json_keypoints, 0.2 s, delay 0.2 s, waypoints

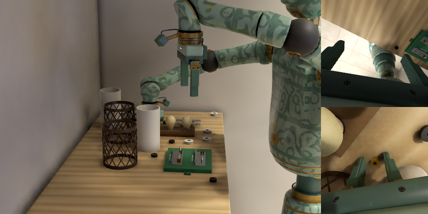R 538 -372 916, -1 0 -100, -66 75 0, 34. L 517 253 1280, 0 0 -100, 0 -100 0, 110. Base. Camera 802 1509 1593, -15 -95 -28, -99 16 0
{"right": {"points": [538.3, -371.5, 1035.9, 555.4, -392.0, 915.8, 519.8, -351.6, 915.9]}, "left": {"points": [517.3, 252.7, 1399.6, 517.3, 187.7, 1279.6, 517.2, 317.7, 1279.6]}, "base": [0.0, 0.0, 0.000]}

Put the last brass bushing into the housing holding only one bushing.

{"right": {"points": [538.1, -370.9, 1034.8, 546.4, -381.4, 914.8, 528.7, -361.2, 914.8]}, "left": {"points": [517.2, 252.9, 1399.2, 517.2, 187.9, 1279.2, 517.0, 317.9, 1279.2]}, "base": [-0.1, 0.3, -0.001]}
